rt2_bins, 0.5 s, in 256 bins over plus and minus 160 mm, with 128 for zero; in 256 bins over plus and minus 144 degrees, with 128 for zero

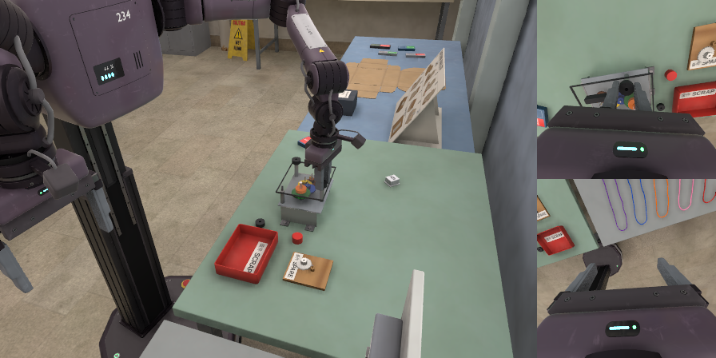R 417 -358 359, 0 0 -100, 0 -100 0, 110. L 501 248 113, 0 0 -100, -5 -100 0, 26. Base. Camera 845 -512 711, -46 68 -58, 85 53 -5

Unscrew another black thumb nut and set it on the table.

0 128 128 128 128 128 128 0 128 129 128 128 128 184 254 128 128 128
